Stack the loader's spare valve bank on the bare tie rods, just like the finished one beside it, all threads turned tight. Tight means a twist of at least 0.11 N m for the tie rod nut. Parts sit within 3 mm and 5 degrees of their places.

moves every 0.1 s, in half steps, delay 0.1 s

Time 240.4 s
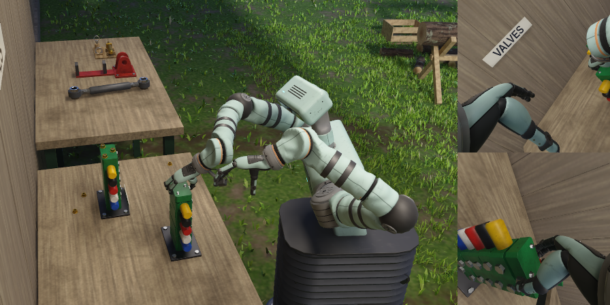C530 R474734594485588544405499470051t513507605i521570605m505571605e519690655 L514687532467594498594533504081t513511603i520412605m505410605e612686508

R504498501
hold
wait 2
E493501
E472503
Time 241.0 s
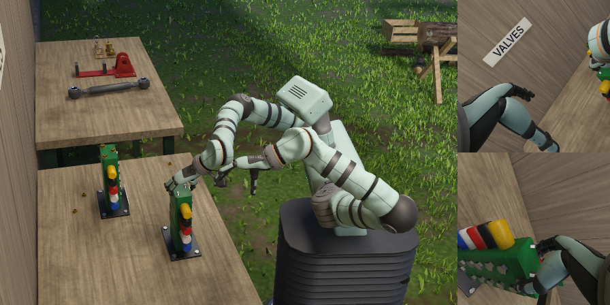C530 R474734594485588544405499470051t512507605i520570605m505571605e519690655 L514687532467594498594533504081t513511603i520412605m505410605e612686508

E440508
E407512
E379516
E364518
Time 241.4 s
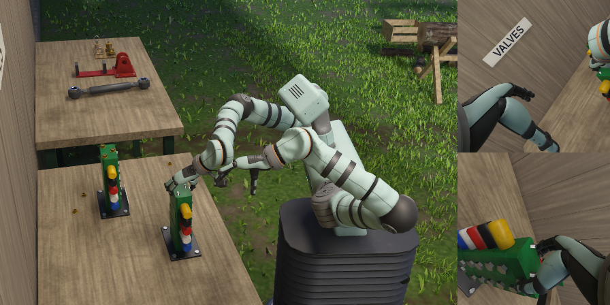C530 R474734594485588544405499470051t512507605i520570605m505571605e519690655 L514687532467594498594533504081t513511603i520412605m505410605e612686508

E361519
E372517
E395514
E428509
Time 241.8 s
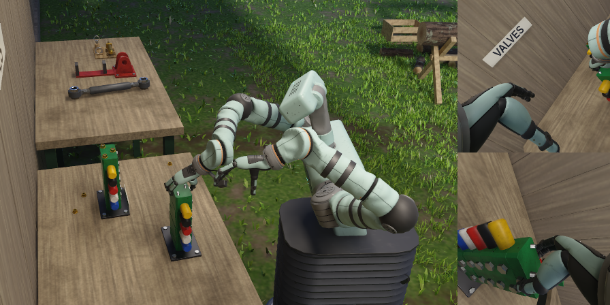C530 R474734594485588544405499470051t512507605i520570605m505571605e519690655 L514687532467594498594533504081t513511603i520412605m505410605e612686508

Rt502533492
hold
hold
hold
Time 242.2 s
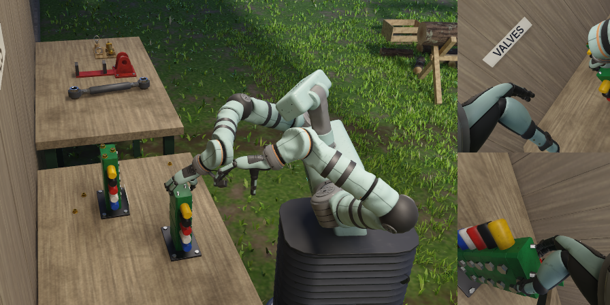C530 R474734594485588544405499470051t512507605i520570605m505571605e519690655 L514687532467594498594533504081t513511603i520412605m505410605e612686508

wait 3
R502498503t501517498i499491499m500491498
Rt500499500i500499500m500499500
Ri500501500m500501500
Rt500499500i500502500m500502500
Rt500499500i500502500m500502500
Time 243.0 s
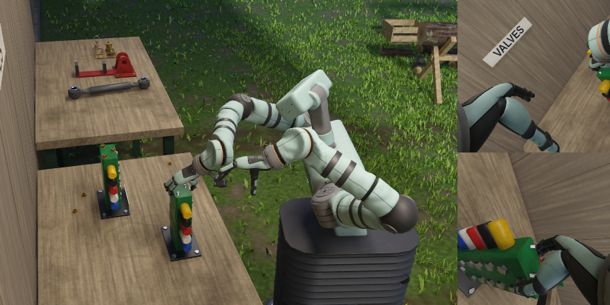C530 R474735594485588544405499470055t512504604i520572605m505572605e519690655 L514687532467594498594533504081t513511603i520412605m505410605e612686508

Rt500498500i500503500m500503500
Rt500492500i500508500m500508500
Rt500489500i500513500m500512500
Rt501487499i500513499m500514500
hold
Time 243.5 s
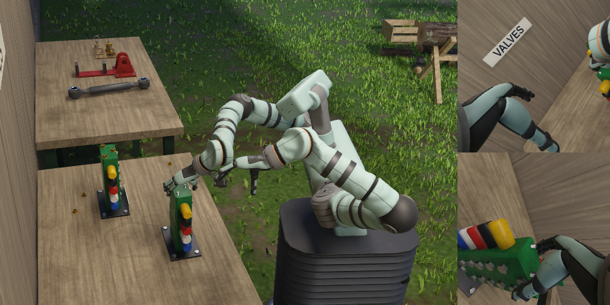C530 R474735594485588544405499470076t512495604i521584606m505582606e519690655 L514687532467594498594533504081t513511603i520412605m505410605e612686508

hold
hold
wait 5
R502494503
R504484499
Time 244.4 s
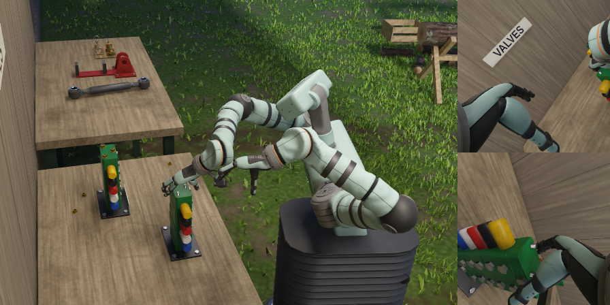C530 R474735594485588544405499470081t513489603i521589604m505589606e519690655 L514687532467594498594533504081t513511603i520412605m505410605e612686508

R507466492
R507446492
R503430498498502501500
R492438526491508502500
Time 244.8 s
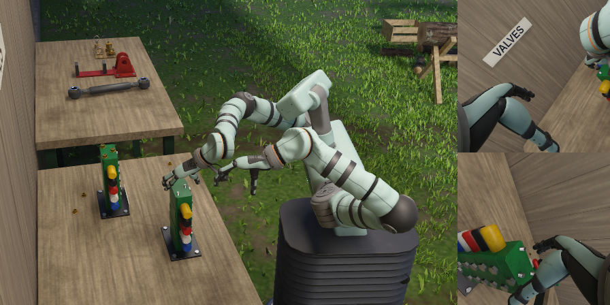C530 R475726592485589544405499470081t513489603i521589604m505590606e521688654 L514687532467594498594533504081t513511603i520412605m505410605e612686508

R476466565484516502500
R466494592483520500500
R462518600486522495500
R465532601491524494500
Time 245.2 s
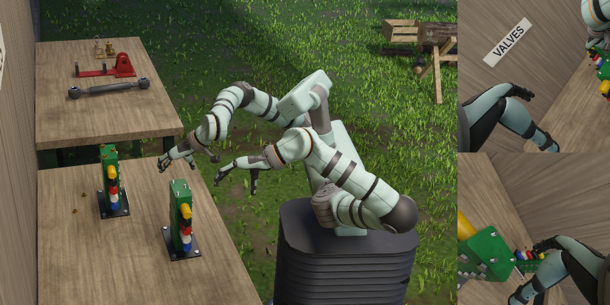C530 R469721606490593536402496482081t513489603i521589604m505590606e519683665 L514687532467594498594533504081t513511603i520412605m505410605e612686508

R469536595492524496500
R471538596492522496500
R471540599492522496500
R474540599492524496500
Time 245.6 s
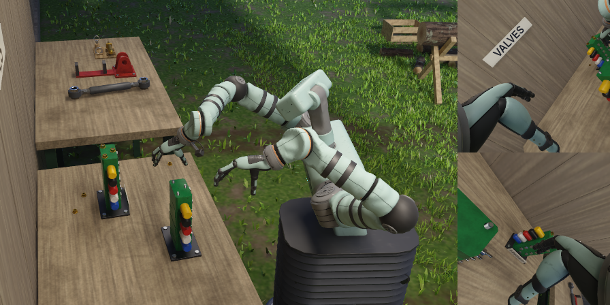C530 R462730627499595530400499499081t513489603i521589604m505590606e515686682 L514687532467594499594533504081t513511603i520412605m505410605e612686508

R477542599493526498500
R479542600492526499500
R481540599492526499500
R484540599493526500500
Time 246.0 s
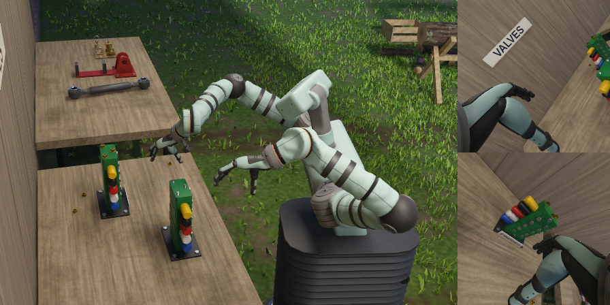C530 R457740649506597523402502519081t513489603i521589604m505590606e514690698 L514687532467594498594533504081t513511603i520412605m505410605e612686508

R487542600494526502500
R491542602492526503500
R492542600492528503500
R492542600492528503500
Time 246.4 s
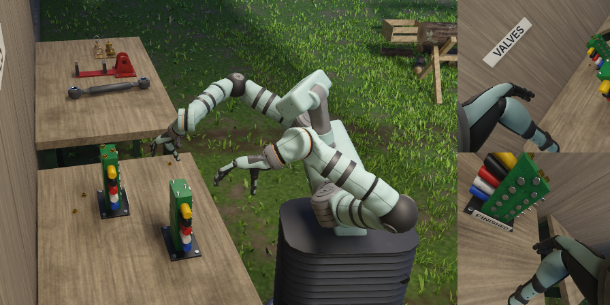C530 R454750671508598516407502538081t513489603i521589604m505590606e517695713 L514687532467594498594533504081t513511603i520412605m505410605e612686508

R495542601494528505500
R499542600495528506500
R501544599493530508500
R502546593493528508500e521520539
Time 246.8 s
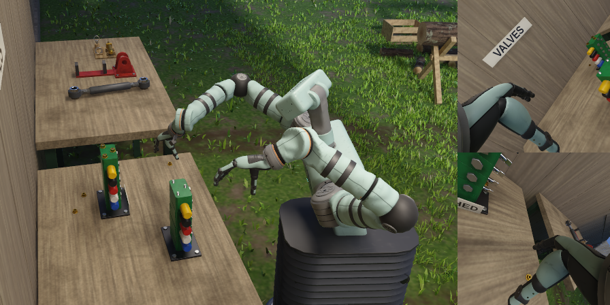C530 R453761692508599509418501557081t513489603i521589604m505590606e522701725 L514687532467594498594533504081t513511603i520412605m505410605e612686508

R503544585493526508500
R505540571493524508500
R504538556495520506500
R505532541496514505500
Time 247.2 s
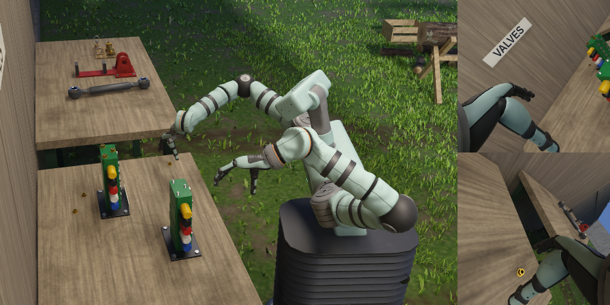C530 R453771709503600502430501572081t513489603i521589604m505590606e527705733 L514687532467594498594533504081t513511603i520412605m505410605e612687508

R504526529496510505500
R503516518498508504500
R503504508
hold
